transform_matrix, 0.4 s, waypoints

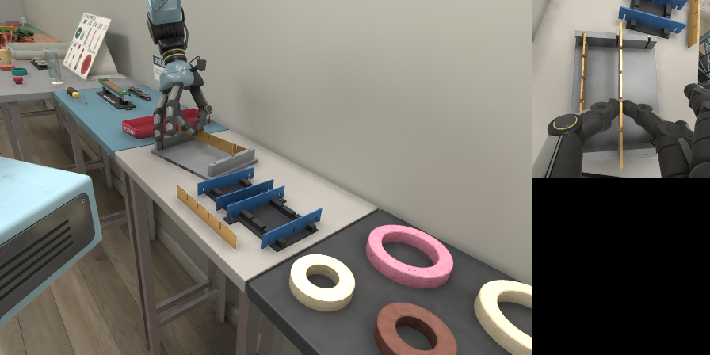R 715 33 956, -31 -44 -84, -89 45 10, 0, tips 0 -12 175, 30 95 176, 0 8 177, -30 94 176. Camera -65 -345 1262, 87 19 -46, 26 -96 8
matrix: -0.335 -0.888 -0.315 0.715 -0.777 0.450 -0.440 0.033 0.532 0.097 -0.841 0.956; gripper: 0.000; thumb: 0.000 -0.012 0.175; index: 0.030 0.095 0.176; middle: 0.000 0.008 0.177; ring: -0.030 0.094 0.176

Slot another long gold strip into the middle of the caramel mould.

matrix: -0.332 -0.899 -0.285 0.715 -0.777 0.432 -0.458 0.033 0.535 0.070 -0.842 0.947; thumb: 0.000 0.004 0.168; index: 0.030 0.094 0.176; middle: 0.000 -0.015 0.164
